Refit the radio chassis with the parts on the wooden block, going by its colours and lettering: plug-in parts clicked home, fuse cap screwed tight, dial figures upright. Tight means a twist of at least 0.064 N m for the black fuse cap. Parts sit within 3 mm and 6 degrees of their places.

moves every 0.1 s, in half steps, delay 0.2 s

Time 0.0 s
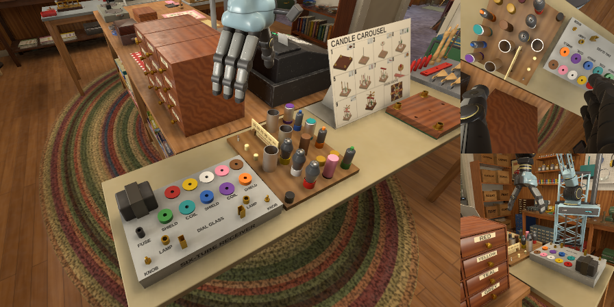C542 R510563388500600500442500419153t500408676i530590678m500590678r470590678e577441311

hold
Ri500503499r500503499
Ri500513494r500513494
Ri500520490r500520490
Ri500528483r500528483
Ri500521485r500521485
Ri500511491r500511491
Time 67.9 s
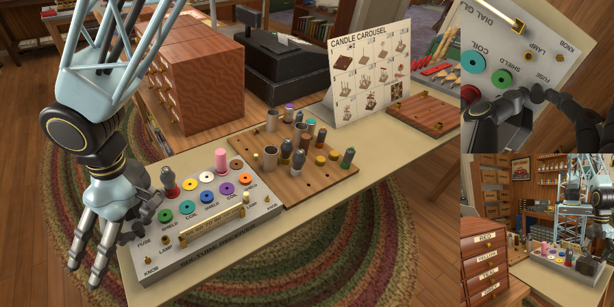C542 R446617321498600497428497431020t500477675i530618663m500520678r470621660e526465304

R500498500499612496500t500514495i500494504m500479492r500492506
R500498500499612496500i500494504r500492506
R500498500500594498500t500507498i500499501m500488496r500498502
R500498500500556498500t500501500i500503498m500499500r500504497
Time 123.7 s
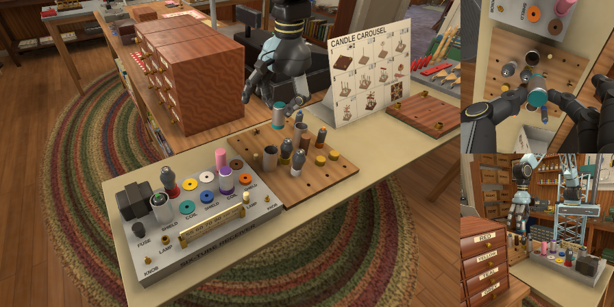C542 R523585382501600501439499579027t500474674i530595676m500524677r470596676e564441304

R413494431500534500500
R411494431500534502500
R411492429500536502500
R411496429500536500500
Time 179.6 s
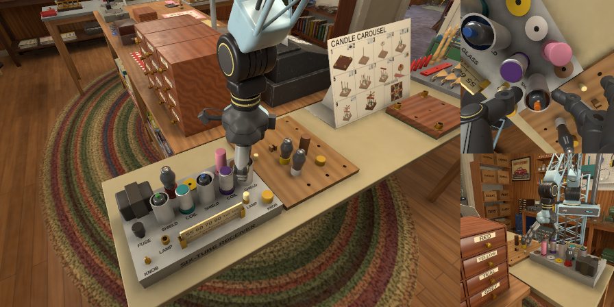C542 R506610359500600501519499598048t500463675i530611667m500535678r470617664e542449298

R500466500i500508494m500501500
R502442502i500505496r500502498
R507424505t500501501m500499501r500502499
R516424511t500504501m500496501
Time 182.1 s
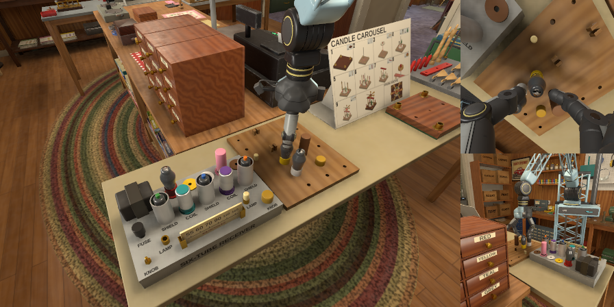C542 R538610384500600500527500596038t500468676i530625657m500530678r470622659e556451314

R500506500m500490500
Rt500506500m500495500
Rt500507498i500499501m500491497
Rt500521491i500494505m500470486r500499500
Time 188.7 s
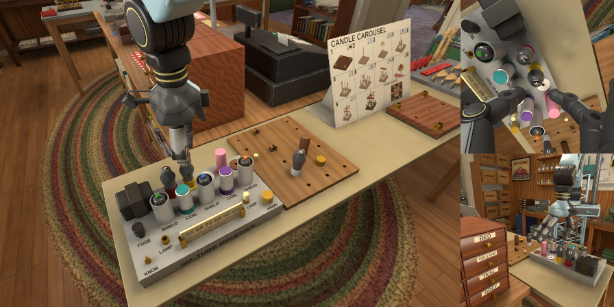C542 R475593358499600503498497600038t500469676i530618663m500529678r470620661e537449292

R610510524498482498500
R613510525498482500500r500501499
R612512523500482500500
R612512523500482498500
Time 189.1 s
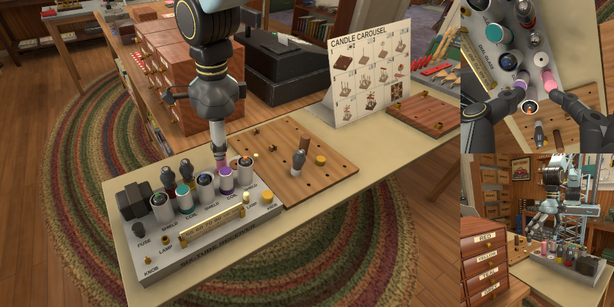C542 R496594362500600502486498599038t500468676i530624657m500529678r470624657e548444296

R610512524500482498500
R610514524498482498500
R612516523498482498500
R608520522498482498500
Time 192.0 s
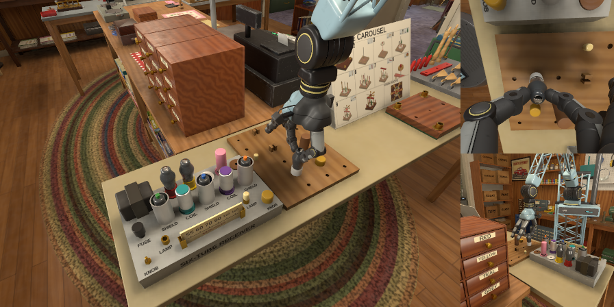C542 R544612372500600500459500591020t500478675i530612667m500521677r470612667e567446313

R479432496500498500500i500493504r500492505
R458416494i500493504r500492505
R435414490500496500500
R418422487500496500500
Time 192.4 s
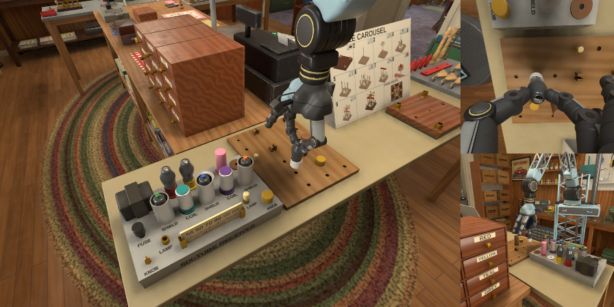C542 R538597372500600500458500591020t500478675i530602673m500521677r470601674e568440305

R408430487502496500500i500497501r500499500
R404438486
R399444485500496502500i500497501m500448467
R397448485500496502500i500496501r500498501
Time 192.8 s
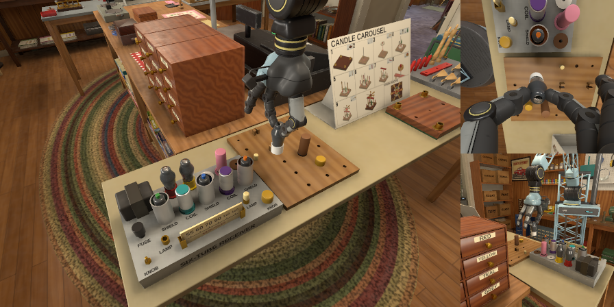C542 R522585369500600501456499590020t500478675i530598675m500521677r470599675e566437296

R397448485500496502500
R397454483500496502500
R397464485500496502500
R406486487502496502500
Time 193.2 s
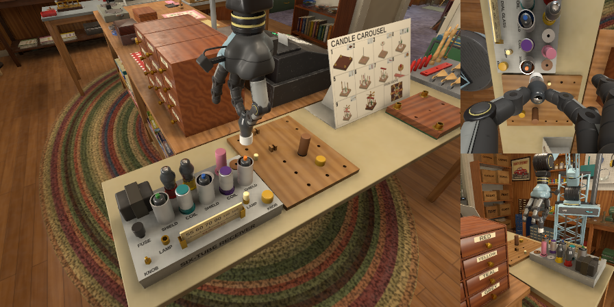C542 R501574366499600502454498589020t500478675i530594676m500521677r470597676e560437292

R420514489502496500500
R437548492
R450580493500498502500
R467598496
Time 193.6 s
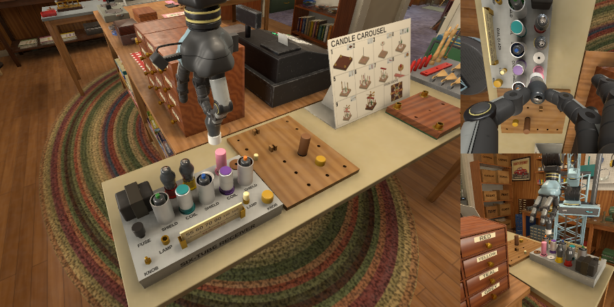C542 R483578363499600502452498588020t500478675i530594676m500521677r470597676e551442293

R481600496
R491586498
R498562498
R500534500
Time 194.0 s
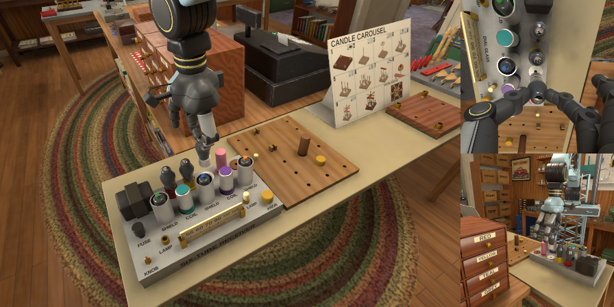C542 R480596363499600502451497587020t500478675i530594676m500521677r470597676e542450300

R502514500
hold
hold
hold
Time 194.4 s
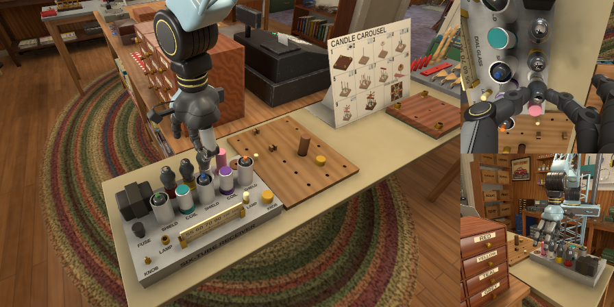C542 R479600363498600503451497587020t500478675i530594676m500521677r470597676e540452301

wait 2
R502500500500500498500
R502508500
R502516500
R500518500
R500516500
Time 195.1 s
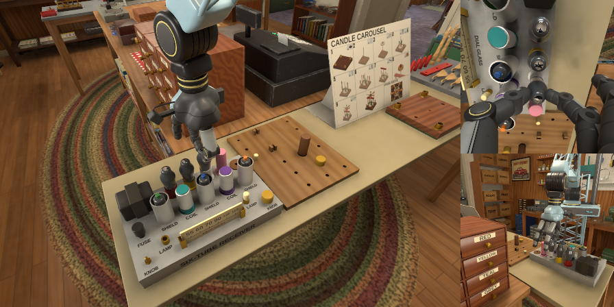C542 R480602363499600503451497587020t500478675i530594676m500521677r470597676e540453302

R500516500
R500518500
R500522500
R500526500
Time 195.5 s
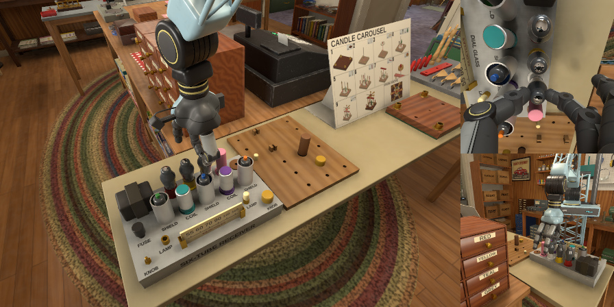C542 R480604363499600503451497587020t500478674i530594676m500521677r470597676e539454303

R500526500
hold
R500514502
R500504502
R500502502
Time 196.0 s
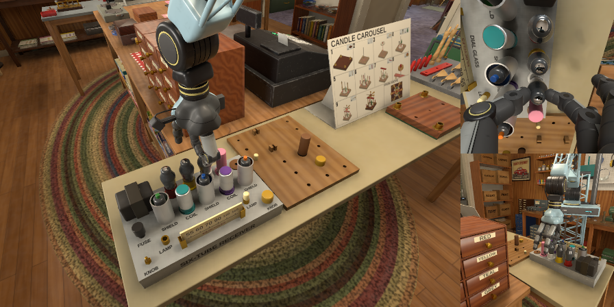C542 R480604363499600503451497587020t500478674i530594676m500522677r470597676e538454303

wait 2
R500500500t500518493m500471488
Rt500501500m500499500
R500498502t500499500m500501500
hold
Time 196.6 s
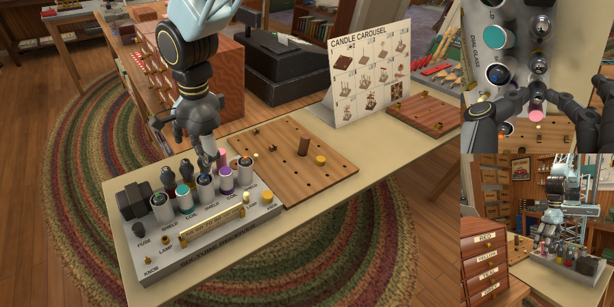C542 R480604363499600503451497587022t500477675i530594676m500522677r470597676e539454302

Rt500500499
R500496500t500500499i500502499m500501500r500502499
R500484500t500496500i500504498m500505500r500504498
R502470500t500498500i500511495m500503500r500510494
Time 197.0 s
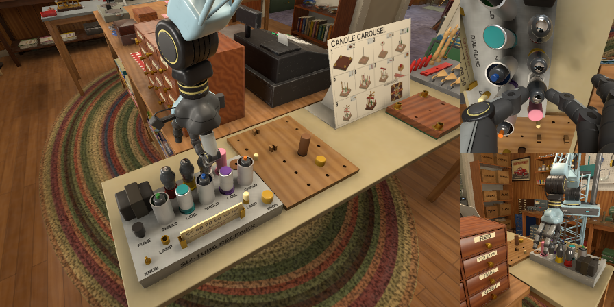C542 R480604363499600502451497587026t500475675i530594676m500523677r470597676e539454302

R511456502500498500500t500494500i500513494m500505500r500513492
R522450508500494500500t500495501i500515491r500516490
R545462520500490500500i500515490m500503501r500515490
R568486528498486498500i500514490r500512491
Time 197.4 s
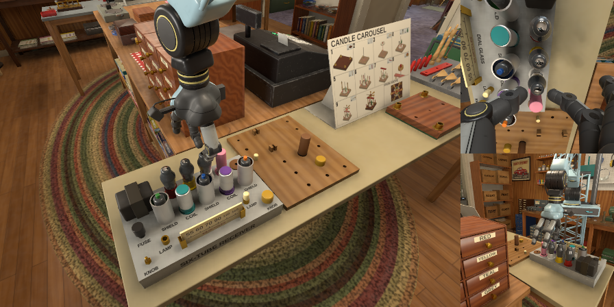C542 R482596363499600503450497586035t500470675i530608669m500528677r470610668e543449300

R588506536498484498500t500498500i500510492r500508493
R600516542498480498500i500507495
R606520543500478498500t500499500r500503497
R606520545500478498500
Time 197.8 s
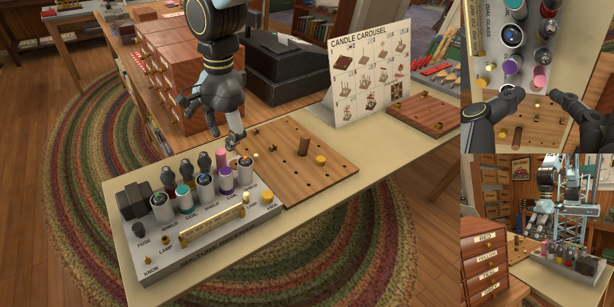C542 R498595370499600502440498580039t500468676i530622659m500530678r470623659e552447304

R606520545500480498500
R608520544500478500500
R608520542500478500500
R608520542498478498500
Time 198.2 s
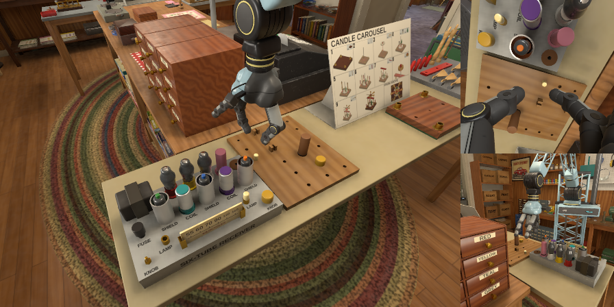C542 R522600380499600501427498568040t500467676i530624657m500530678r470624657e563446311

R606520543498480498500
R604520543500480498500
R597522540500480500500
R582524533500484500500
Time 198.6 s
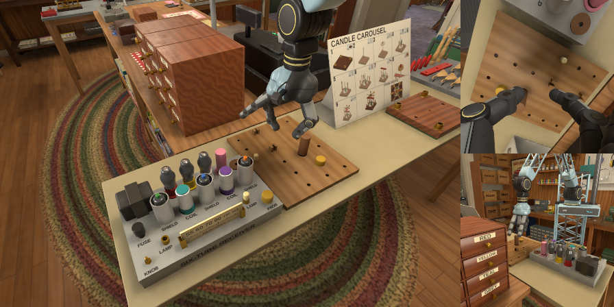C542 R543604389500600500417500556040t500467676i530624657m500530678r470624657e574447319

R551526521500490498500
R522524508
R504514501
hold
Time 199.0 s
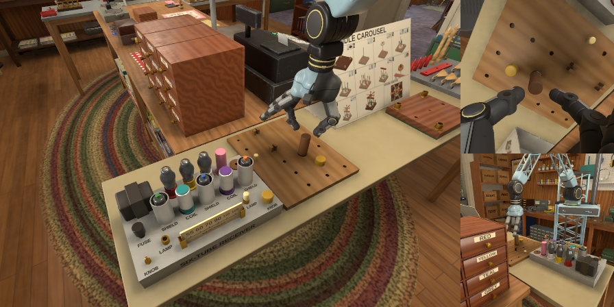C542 R552609393500600500414500551040t500467676i530624657m500530678r470624657e580450324

hold
hold
R500500500
R500506500
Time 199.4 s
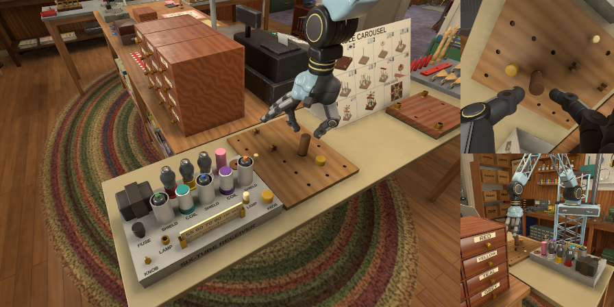C542 R553609393500600500414500551040t500467676i530624657m500530678r470624657e579450325

R500516498
R500528498
R500532500
R500528500t500503500m500496500
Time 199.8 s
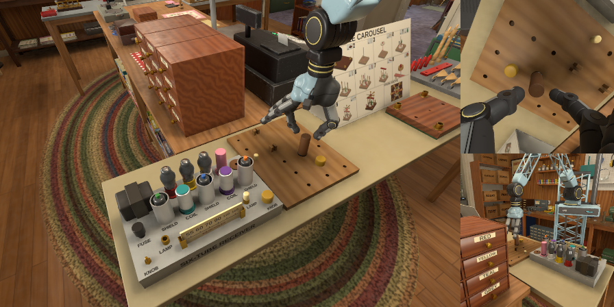C542 R553613392500600500414500551040t500467676i530624657m500530678r470624657e579452326

R500518500t500507500m500492499
R500510498t500510500m500489499
Rt500510500m500495500
R500500500t500501500m500499500
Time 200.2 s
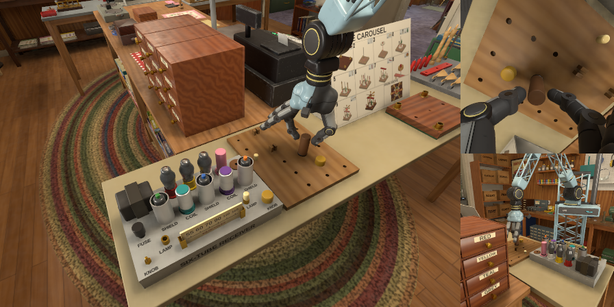C542 R553616392500600500414500551026t500474676i530624657m500523678r470624657e578454329

Rt500511496i500497502m500480492r500497503
Rt500524489i500493506m500459479r500494505
Rt500535481i500492506m500448466r500493506
Ri500492506m500449467r500492506
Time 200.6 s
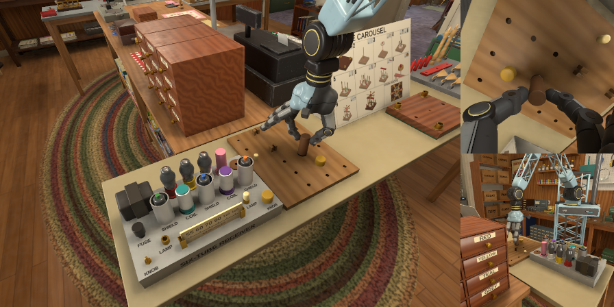C542 R553617393500600500414500551022t500476675i530620661m500521677r470620660e578454329

R500496500t500535482i500492506m500448467r500492506
R500486500i500492505r500492506
R498474498i500492505r500492505
R487462494i500492505r500492505
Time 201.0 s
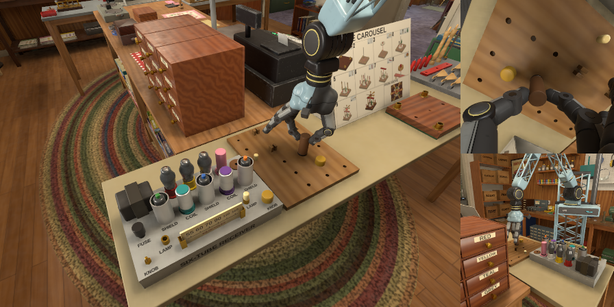C542 R553616393500600500414500551021t500477675i530611667m500521677r470612667e578453328

R469454490500498502500i500492505r500492505
R441456481500496502500i500492505r500492505
R417462471500496502500i500492504r500492504
R400474466500496500500
